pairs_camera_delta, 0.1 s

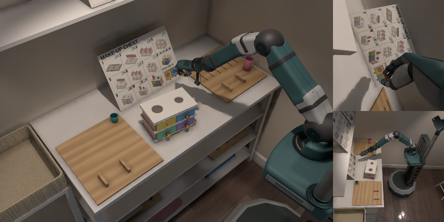R 85 -191 1646, 0 31 95, -86 -49 16, 11, tips 15 34 124, 24 60 126, 6 60 125. Base. Camera 1980, 0 -69 -73

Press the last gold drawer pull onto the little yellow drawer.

position x=-1 y=+8 z=-52 rotation rx=+4.5 ry=-2.7 rz=-5.7 grip=-11 thumb thumb_x=+2 thumb_y=+14 thumb_z=-4 index index_x=-2 index_y=-9 index_z=-3 middle middle_x=+0 middle_y=-6 middle_z=-2 | base forward=+0 left=+0 turn_left=+0.0
